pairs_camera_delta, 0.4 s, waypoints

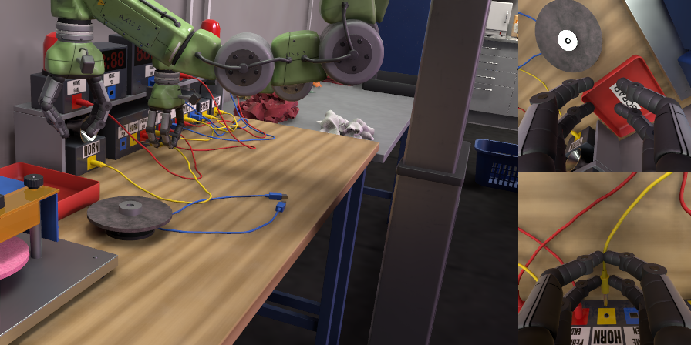R -232 -74 1449, -7 95 32, -35 27 -89, 0, tips 18 -8 145, 18 6 144, -18 11 146, -18 -11 146. L -320 -79 1018, -9 94 32, -87 8 -48, 27, tips 19 22 147, 18 -21 146, -18 -21 146, -18 21 146. Base. Camera 461, 9 -94 -32

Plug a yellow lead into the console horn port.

R: position x=-3 y=+0 z=+1 rotation rx=+0.2 ry=+0.0 rz=+0.8 thumb thumb_x=+0 thumb_y=+8 thumb_z=-4 index index_x=+0 index_y=-11 index_z=-5 middle middle_x=+0 middle_y=-16 middle_z=-8 ring ring_x=+0 ring_y=+17 ring_z=-8 | L: position x=+0 y=+0 z=+0 grip=+1 thumb thumb_x=+0 thumb_y=+0 thumb_z=+0 index index_x=+0 index_y=-1 index_z=+0 middle middle_x=+0 middle_y=+0 middle_z=+0 ring ring_x=+0 ring_y=+0 ring_z=+0 | base forward=+0 left=+0 turn_left=+0.0
